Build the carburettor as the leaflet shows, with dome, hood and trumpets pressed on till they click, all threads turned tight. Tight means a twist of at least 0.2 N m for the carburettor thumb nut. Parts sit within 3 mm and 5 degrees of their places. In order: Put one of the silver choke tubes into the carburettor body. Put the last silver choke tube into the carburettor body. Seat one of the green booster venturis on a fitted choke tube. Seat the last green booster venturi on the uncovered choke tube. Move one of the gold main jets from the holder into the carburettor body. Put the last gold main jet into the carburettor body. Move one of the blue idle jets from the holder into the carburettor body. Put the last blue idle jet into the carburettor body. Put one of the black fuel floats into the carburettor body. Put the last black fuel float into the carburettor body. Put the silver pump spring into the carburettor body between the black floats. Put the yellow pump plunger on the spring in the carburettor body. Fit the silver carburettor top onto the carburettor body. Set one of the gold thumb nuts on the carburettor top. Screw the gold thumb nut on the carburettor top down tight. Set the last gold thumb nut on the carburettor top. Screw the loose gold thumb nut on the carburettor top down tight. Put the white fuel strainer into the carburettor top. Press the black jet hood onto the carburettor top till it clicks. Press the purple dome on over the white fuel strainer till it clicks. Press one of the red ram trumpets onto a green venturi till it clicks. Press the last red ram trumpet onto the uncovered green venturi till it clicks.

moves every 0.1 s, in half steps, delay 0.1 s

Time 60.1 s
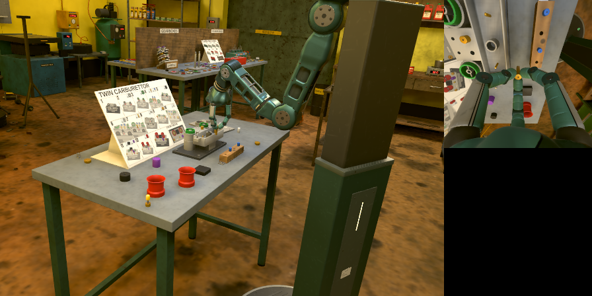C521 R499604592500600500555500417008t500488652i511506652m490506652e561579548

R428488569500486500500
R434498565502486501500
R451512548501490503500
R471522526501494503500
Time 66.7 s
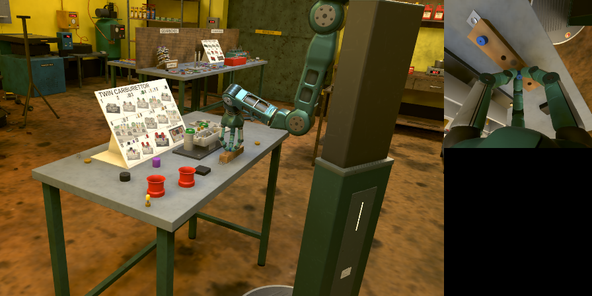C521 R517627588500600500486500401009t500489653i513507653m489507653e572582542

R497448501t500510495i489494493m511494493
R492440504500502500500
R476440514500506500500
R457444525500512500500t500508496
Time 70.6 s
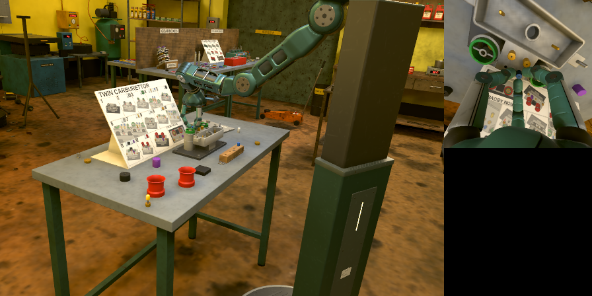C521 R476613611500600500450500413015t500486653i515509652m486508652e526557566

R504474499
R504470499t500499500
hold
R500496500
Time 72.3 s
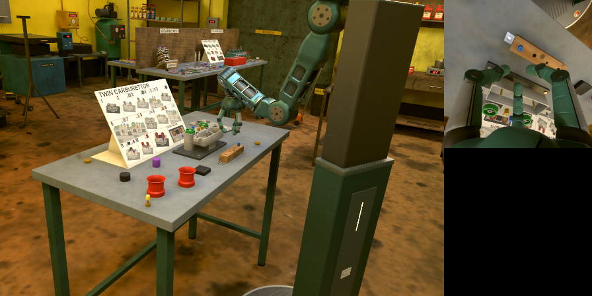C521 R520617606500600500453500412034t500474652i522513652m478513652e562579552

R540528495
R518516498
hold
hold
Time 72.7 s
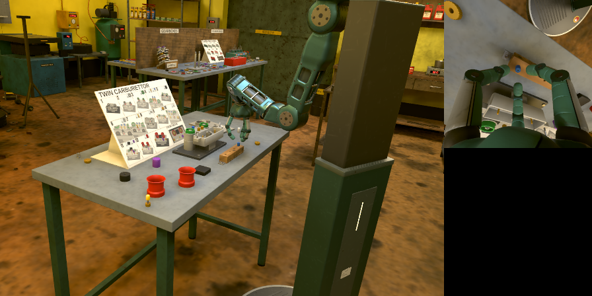C521 R526621605500600500453500412035t500474652i522513652m478513652e567580549

hold
R502510501t500502500i499499500m502499500
R502524501t500505500i497498500m504498500
R502530501
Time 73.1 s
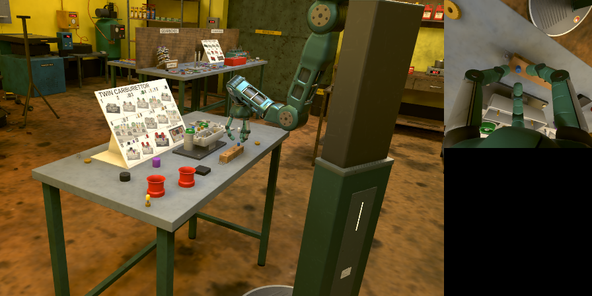C521 R526623606500600500453500412031t500477652i521512652m479512652e567580549

R500526500t500505500i497498500m504498500
R500516500t500505500i497498500m504498500
Rt500505500i497498500m504498500
Rt500505500i497498500m504498500
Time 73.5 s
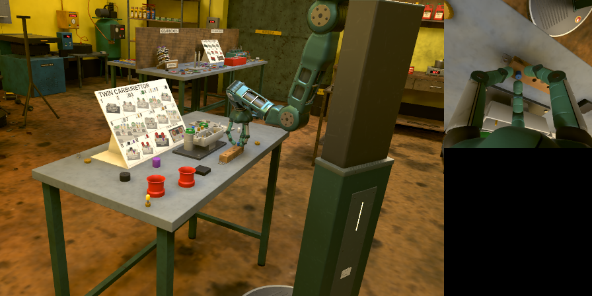C521 R526627606500600500453500412021t500483652i517510652m484509652e568581548

Rt500505500i497498500m504498500
Rt500505500i497498500m504498500
Rt500505500i497498500m504498500
Rt500505500i497498500m504498500
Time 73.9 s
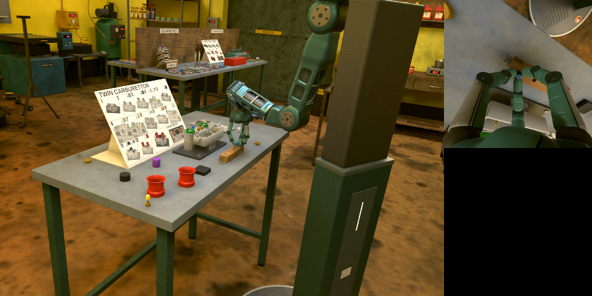C521 R526627606500600500453500412011t500489653i514508652m488507652e568581548

Rt500501500i496498500m504497500
Rt500502499i498499499m503498499
Rt500505497i494497497m507496496
Rt500509495i490494494m510494493
Rm511494493
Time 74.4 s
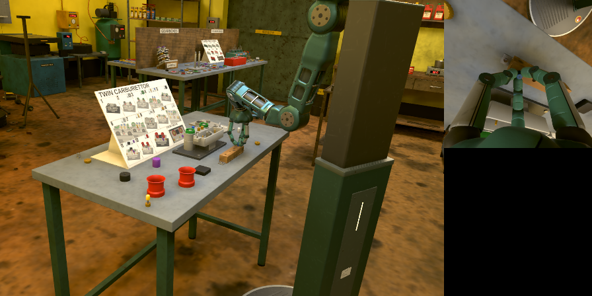C521 R526627606500600500453500412008t500490652i513507652m490506653e568581548

Ri490494494
hold
R500496500
R500482500
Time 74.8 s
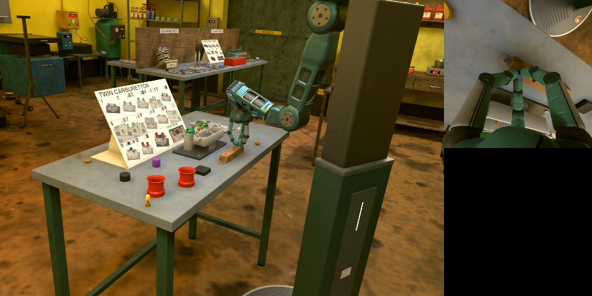C521 R526627606500600500453500412007t500491652i512507652m490506652e568581548

R500464500
R497448501
R491440501
R470438506500498500500
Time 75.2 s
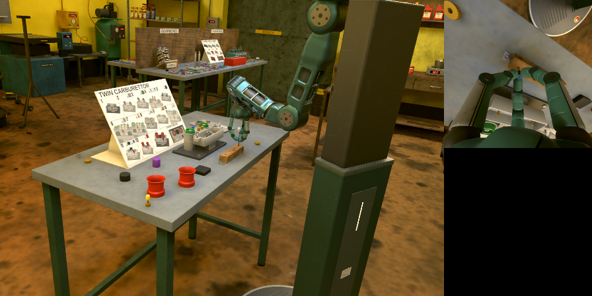C521 R526620606500600500453500412007t500491652i512507652m490506652e567580549

R449442511
R429444519501496498500
R418446521
R411452523498496499500
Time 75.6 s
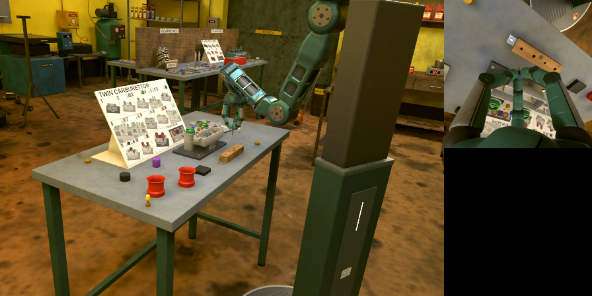C521 R517608608500600501455501411007t500491652i512507652m490506652e557577556

R406462523497496501500
R403472522499496502500
R402480524502496501500
R406496523502496501500
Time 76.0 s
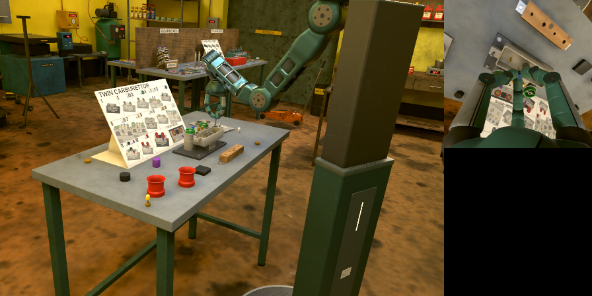C521 R495599613500600500457500410007t500491652i512507652m490506652e536565565

R416514520500496500500
R445530512
R473534505
R493524502501500503500
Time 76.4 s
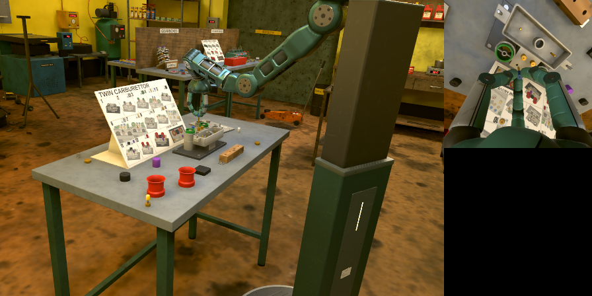C521 R480603617501600500459500409007t500491652i512507652m490506652e528557568

hold
hold
hold
R501506503
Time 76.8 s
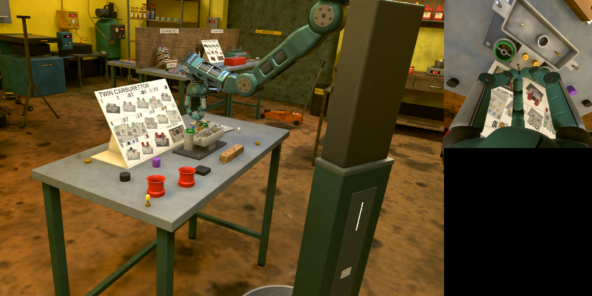C521 R479605617500600500460500409007t500491652i512507652m490506652e528557568

R501512503
R501516503
R500518500
R500518500
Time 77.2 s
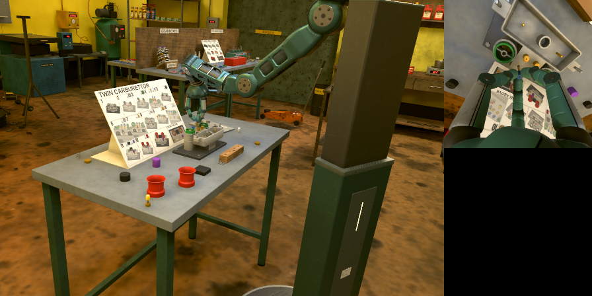C521 R479607617500600500460500409007t500491652i512507652m490506652e528557568

R500520500
R499518502
R499516502
R500510500
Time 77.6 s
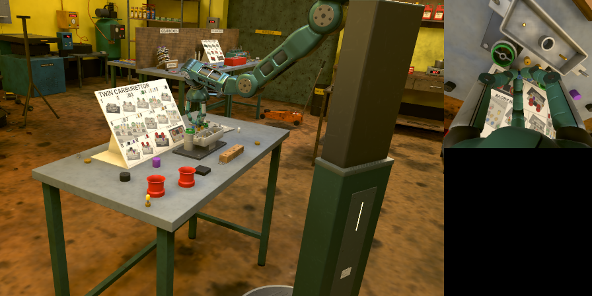C521 R479611617500600500460500409007t500491652i512507652m490506652e529558568

hold
R500500500
hold
Rt500505498i493495496m508496496
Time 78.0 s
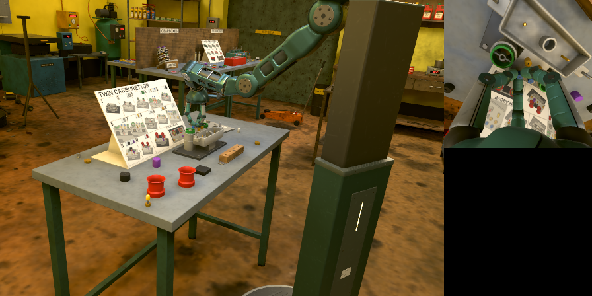C521 R479612617500600500460500409007t500491652i512507652m490506652e529558568

Rt500502499i497498499m503499499
R500498500t500499500i501500500m499500500
Rt500499500m499501500
Rt500498500i501501500m499501500
Rt500498500i502501500m498501500
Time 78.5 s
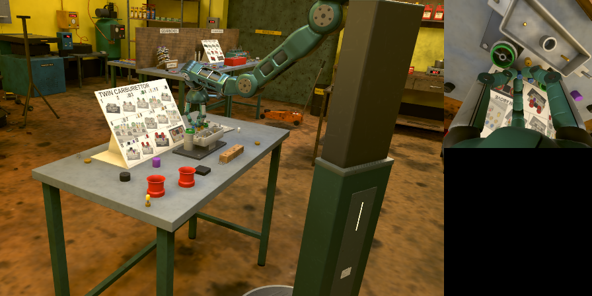C521 R479612618500600500460500409010t500489652i514508652m488507653e529558568

Rt500497499i503502499m498501499
Rt500496500i502501500
Rt500496500i501500500m498501500
Ri498499501
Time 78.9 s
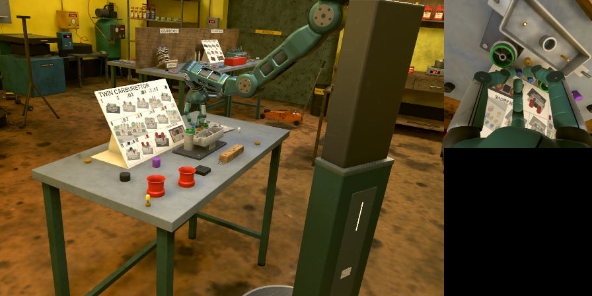C521 R479612618500600500460500409016t500485652i516509652m487508652e529558568

R502498501
R503484499500498500500i499499500
R503472497
R501478498500498500500
